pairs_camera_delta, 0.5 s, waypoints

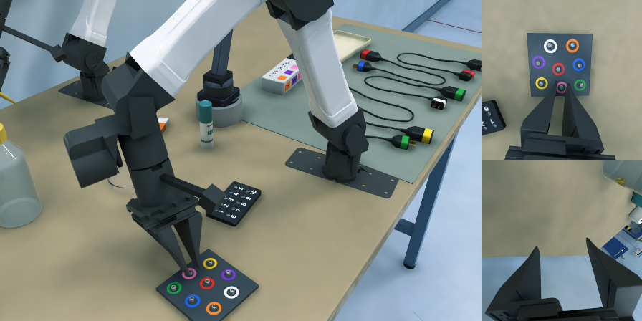R -458 -118 857, -30 95 0, 37 11 -92, 75. L -69 142 640, 22 92 32, -81 36 -46, 16. Camera 517, 0 -81 -58

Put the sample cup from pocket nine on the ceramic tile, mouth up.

R: position x=+0 y=+0 z=+0 | L: position x=-11 y=-69 z=-31 rotation rx=-9.4 ry=+2.9 rz=-3.5 grip=+59
